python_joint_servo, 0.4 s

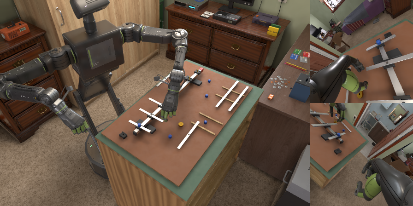R joints 87 88 -85 126 82 -56 16, 403 -310 1011, -1 0 -100, 90 43 0, 15, tips 18 26 107, 17 68 107, 6 43 74, -10 40 66, -21 39 60. L joints 91 40 -101 88 100 -44 -14, 547 110 954, 0 0 -100, -53 85 0, 36, tips 15 -21 124, 23 -72 126, 6 -73 125, -10 -40 66, -22 -39 60. Torso joints 440. Base. Camera 1237 -466 1926, -58 42 -70, 61 79 -3
right.servo_j([1.525, 1.531, -1.490, 2.204, 1.427, -0.975, 0.280])
right.gripper.move(0.015)
right.move_thumb(0.018, 0.026, 0.107)
right.move_index(0.017, 0.068, 0.107)
right.move_middle(0.006, 0.043, 0.074)
right.move_ring(-0.010, 0.040, 0.066)
right.move_little(-0.021, 0.039, 0.060)
left.servo_j([1.591, 0.699, -1.755, 1.542, 1.742, -0.770, -0.247])
left.gripper.move(0.036)
left.move_thumb(0.015, -0.021, 0.124)
left.move_index(0.023, -0.072, 0.126)
left.move_middle(0.006, -0.073, 0.125)
left.move_ring(-0.010, -0.040, 0.066)
left.move_little(-0.022, -0.039, 0.060)
torso.move(0.440)
base.move(0.000, 0.000, 0.000)

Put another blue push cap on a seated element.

right.servo_j([1.526, 1.534, -1.488, 2.208, 1.427, -0.976, 0.282])
right.move_thumb(0.017, 0.025, 0.107)
right.move_ring(-0.010, 0.040, 0.065)
left.servo_j([1.562, 0.474, -1.809, 1.250, 1.665, -0.688, -0.048])
left.move_thumb(0.015, -0.022, 0.124)
left.move_little(-0.021, -0.039, 0.059)
